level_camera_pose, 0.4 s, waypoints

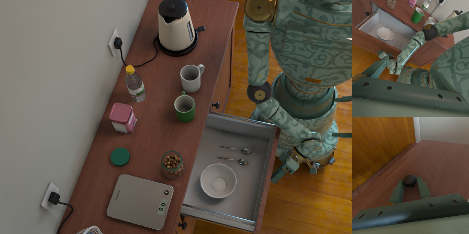R 243 1719 567, -64 61 -46, -19 -71 -68, 34. L 424 1370 659, -72 63 30, 16 -27 95, 110. Camera 1808, -8 89 45, 100 9 0
R561930392436561454481429432034 L606843415428563530516473595110

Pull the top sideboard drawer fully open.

R565930391439563452481429432055 L607843414428563530516473595110
